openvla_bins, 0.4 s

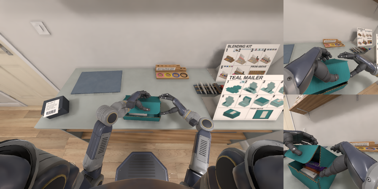R 124 66 583, -84 12 53, -5 -99 15, 90, tips 22 -4 125, 21 100 126, 4 102 126, -12 102 122, -28 100 105. L 36 45 531, 75 34 57, -5 89 -46, 65, tips 16 -6 125, 21 -86 125, 4 -86 125, -13 -87 122, -27 -89 109. Base. Head 0 52. Camera 607, 0 -62 -79

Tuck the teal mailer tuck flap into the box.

128 128 128 128 128 128 254 123 126 127 128 128 128 128 128 128 128 128 128 128 128 128 128 132 150 134 127 129 142 127 128 128 128 128 128 128 128 128 128 128 128 128 128 128 128 128 128 128 128
